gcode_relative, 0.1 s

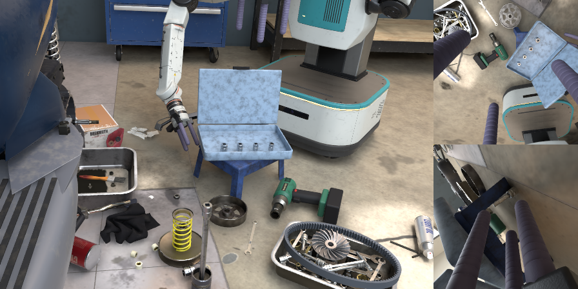R 577 -239 73, 37 77 -53, 13 -60 -79, 39. L 729 84 589, 0 0 -100, 0 -100 0, 116. Camera 1700 626 862, -73 -48 -48, -59 81 7

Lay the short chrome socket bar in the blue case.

T1 G91 G1 X1.1 Y9.0 Z-4.5 A1.9 B-0.9 C-1.2 S39.2
